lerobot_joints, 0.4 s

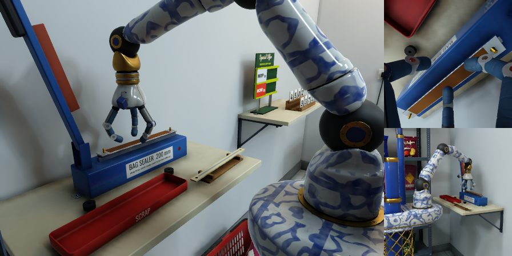R joints -15 30 3 84 -1 65 5, 547 155 969, 0 1 -100, 97 22 0, 52, tips 0 -35 139, 29 17 137, -29 17 137. Torso joints 491. Base. Camera -2 558 1194, 61 -74 -29, -77 -64 -1
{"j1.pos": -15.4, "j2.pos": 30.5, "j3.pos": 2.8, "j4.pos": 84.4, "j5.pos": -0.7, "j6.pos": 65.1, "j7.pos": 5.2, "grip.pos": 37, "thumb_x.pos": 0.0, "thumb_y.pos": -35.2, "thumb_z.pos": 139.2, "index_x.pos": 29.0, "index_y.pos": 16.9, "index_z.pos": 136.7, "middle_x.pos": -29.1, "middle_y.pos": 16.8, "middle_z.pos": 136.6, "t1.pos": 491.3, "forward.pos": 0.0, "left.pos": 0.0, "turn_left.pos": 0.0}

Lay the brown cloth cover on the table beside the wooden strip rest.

{"j1.pos": -13.4, "j2.pos": 32.6, "j3.pos": 1.1, "j4.pos": 81.2, "j5.pos": 0.1, "j6.pos": 66.4, "j7.pos": 7.1, "grip.pos": 40, "thumb_x.pos": 0.0, "thumb_y.pos": -36.2, "thumb_z.pos": 137.3, "index_x.pos": 31.5, "index_y.pos": 18.2, "index_z.pos": 137.8, "middle_x.pos": -31.5, "middle_y.pos": 18.1, "middle_z.pos": 137.7, "t1.pos": 491.3, "forward.pos": 0.0, "left.pos": -0.1, "turn_left.pos": 0.0}
